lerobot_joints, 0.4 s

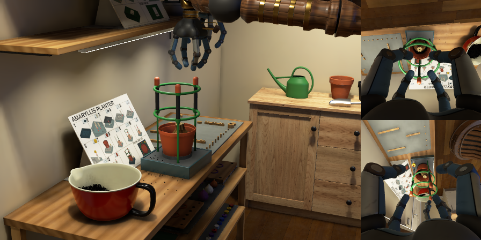R joints 47 92 -76 74 99 -94 -95, 815 -323 496, 5 25 -97, -57 80 18, 109, tips 0 -65 179, 64 0 179, 0 64 179, -64 0 179. L joints 9 95 -88 69 93 -93 11, 779 -68 441, 1 0 -100, -65 76 -1, 63, tips 0 42 179, 40 0 179, 0 -40 179, -40 0 179. Torso joints 498. Base. Camera 116 1671 775, 36 -89 -29, -93 -37 0
{"right_j1.pos": 46.7, "right_j2.pos": 91.7, "right_j3.pos": -76.3, "right_j4.pos": 74.0, "right_j5.pos": 99.3, "right_j6.pos": -93.9, "right_j7.pos": -95.2, "right_grip.pos": 56, "right_thumb_x.pos": 0.0, "right_thumb_y.pos": -64.6, "right_thumb_z.pos": 179.0, "right_index_x.pos": 64.4, "right_index_y.pos": 0.0, "right_index_z.pos": 178.6, "right_middle_x.pos": -0.4, "right_middle_y.pos": 64.2, "right_middle_z.pos": 178.9, "right_ring_x.pos": -64.1, "right_ring_y.pos": 0.0, "right_ring_z.pos": 178.8, "left_j1.pos": 9.2, "left_j2.pos": 95.0, "left_j3.pos": -87.6, "left_j4.pos": 69.1, "left_j5.pos": 93.1, "left_j6.pos": -93.5, "left_j7.pos": 10.5, "left_grip.pos": 32, "left_thumb_x.pos": 0.0, "left_thumb_y.pos": 42.1, "left_thumb_z.pos": 178.5, "left_index_x.pos": 40.3, "left_index_y.pos": 0.2, "left_index_z.pos": 178.6, "left_middle_x.pos": -0.1, "left_middle_y.pos": -40.4, "left_middle_z.pos": 178.9, "left_ring_x.pos": -40.4, "left_ring_y.pos": 0.2, "left_ring_z.pos": 178.9, "t1.pos": 498.2, "forward.pos": 0.0, "left.pos": 0.0, "turn_left.pos": 0.0}

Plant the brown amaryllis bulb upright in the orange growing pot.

{"right_j1.pos": 46.6, "right_j2.pos": 91.9, "right_j3.pos": -76.2, "right_j4.pos": 73.8, "right_j5.pos": 99.4, "right_j6.pos": -94.1, "right_j7.pos": -95.3, "right_grip.pos": 56, "right_thumb_x.pos": 0.0, "right_thumb_y.pos": -64.1, "right_thumb_z.pos": 179.0, "right_index_x.pos": 64.0, "right_index_y.pos": 0.0, "right_index_z.pos": 178.6, "right_middle_x.pos": -0.4, "right_middle_y.pos": 63.8, "right_middle_z.pos": 178.9, "right_ring_x.pos": -63.7, "right_ring_y.pos": 0.0, "right_ring_z.pos": 178.8, "left_j1.pos": 15.4, "left_j2.pos": 96.7, "left_j3.pos": -85.2, "left_j4.pos": 84.7, "left_j5.pos": 96.0, "left_j6.pos": -95.1, "left_j7.pos": 20.3, "left_grip.pos": 56, "left_thumb_x.pos": 0.0, "left_thumb_y.pos": 64.3, "left_thumb_z.pos": 178.6, "left_index_x.pos": 64.9, "left_index_y.pos": 0.2, "left_index_z.pos": 178.7, "left_middle_x.pos": -0.1, "left_middle_y.pos": -64.2, "left_middle_z.pos": 178.9, "left_ring_x.pos": -64.2, "left_ring_y.pos": 0.2, "left_ring_z.pos": 178.9, "t1.pos": 495.0, "forward.pos": 0.0, "left.pos": 0.0, "turn_left.pos": 0.0}
